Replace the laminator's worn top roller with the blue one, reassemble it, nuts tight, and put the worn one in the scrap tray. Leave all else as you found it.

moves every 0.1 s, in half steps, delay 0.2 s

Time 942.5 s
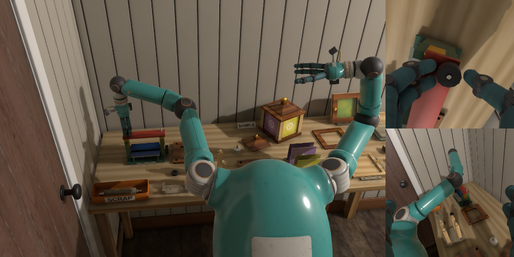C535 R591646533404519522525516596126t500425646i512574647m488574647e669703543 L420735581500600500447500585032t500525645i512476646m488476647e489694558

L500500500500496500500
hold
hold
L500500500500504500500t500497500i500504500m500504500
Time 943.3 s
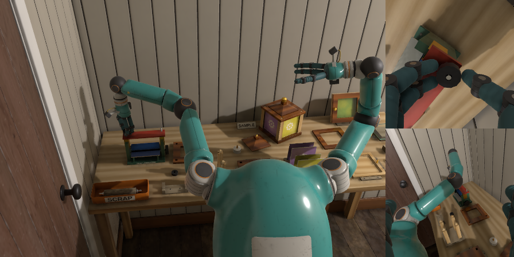C535 R591646533404519522525516596126t500425646i512574647m488574647e669703543 L420735581500600500444500583025t500522645i512479646m488480647e488694558

L502500500500602500500t500501500i500499500m500501500e504488496
L502500500500616502500t500494498i500504499m500506498
L502500500500618502500t500487495i500509497m500512496e506480494
L502500498500618500500t500482493i500514495m500513495
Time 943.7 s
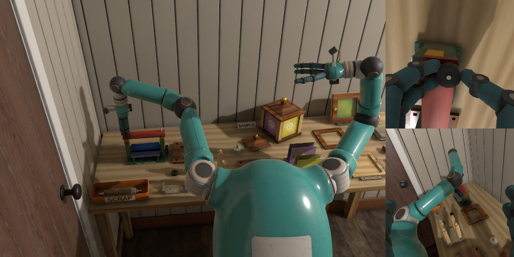C535 R591646533404519522525516596126t500425646i512574647m488574647e669703543 L420735581500600500497500600024t500522645i512481646m488480647e489693558

L502500498500620500500t500488496i500510497m500508497
L502500498500620502500e504480494
L502500498500620502500
L502500498498618500500e502482492
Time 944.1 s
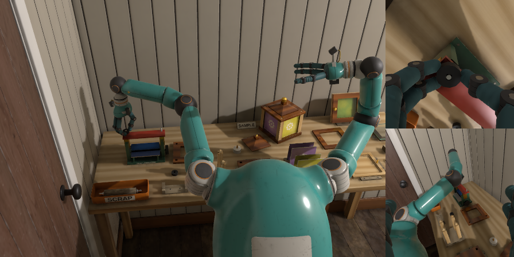C535 R591646534404519522525516596126t500425646i512574647m488574647e669703543 L420735581500600500582500557020t500520645i512481646m488483646e490688557

L500500498498618500500t500487495i500511496m500509497
L500500498500620500500t500485494i500513495m500511496e503476488
L500500496500620502500i500514495m500512496
L500500496500618500500e499476488
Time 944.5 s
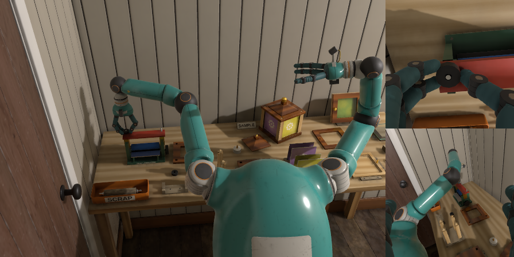C535 R591646534404519522525516596126t500425646i512574647m488574647e669703543 L420735581500600500598500483020t500519645i512481646m488483646e490685555

L500500498500618500500t500484493i500515494m500513495
L500500498500620500500e495472484
L500500498498620502500
L500500498498620500500e491472481
